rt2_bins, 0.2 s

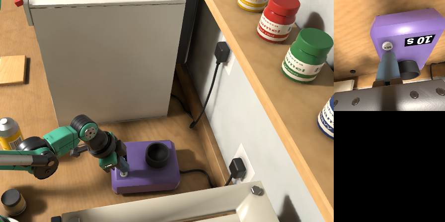R 287 121 98, 43 -1 -90, 3 100 0, 0. Camera 230 -271 764, 22 62 -75, 97 -22 10

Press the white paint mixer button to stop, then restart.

0 128 128 127 128 128 128 255
